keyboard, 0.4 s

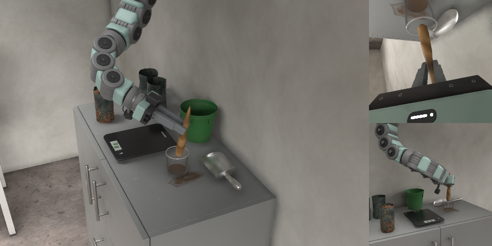R 9 682 1134, 86 39 -32, 34 1 94, 17. Camera 850, 1 51 86, 100 -2 0

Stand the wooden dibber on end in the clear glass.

> d4 f42 s2 x17
